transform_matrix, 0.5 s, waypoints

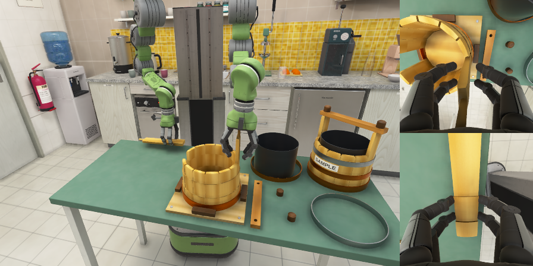R 158 -146 845, 0 0 -100, -98 19 0, 39, tips 18 -27 146, 18 28 146, -18 27 146, -18 -27 146. L 515 161 989, 0 -8 -100, 18 98 -7, 34, tips 18 25 146, 18 -26 147, -18 -25 147, -18 24 146. Base. Camera 1169 96 1370, -90 -8 -43, -7 100 -4
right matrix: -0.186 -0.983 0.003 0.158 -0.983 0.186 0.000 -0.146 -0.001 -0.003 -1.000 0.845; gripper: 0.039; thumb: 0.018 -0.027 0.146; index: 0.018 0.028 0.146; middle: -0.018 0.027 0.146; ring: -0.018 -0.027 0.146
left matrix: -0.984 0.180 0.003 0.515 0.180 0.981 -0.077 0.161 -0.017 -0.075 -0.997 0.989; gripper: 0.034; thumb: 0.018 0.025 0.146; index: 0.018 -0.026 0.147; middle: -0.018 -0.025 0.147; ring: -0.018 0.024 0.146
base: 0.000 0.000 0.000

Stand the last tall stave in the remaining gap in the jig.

right matrix: -0.450 -0.890 -0.076 0.225 -0.893 0.446 0.068 -0.146 -0.027 0.098 -0.995 0.882; gripper: 0.024; thumb: 0.018 -0.020 0.144; index: 0.018 0.015 0.143; middle: -0.018 0.015 0.143; ring: -0.018 -0.014 0.143
left matrix: -0.980 0.197 0.008 0.453 0.196 0.977 -0.078 0.171 -0.023 -0.074 -0.997 0.997; gripper: 0.035; index: 0.018 -0.026 0.146; middle: -0.018 -0.026 0.147; ring: -0.018 0.025 0.146
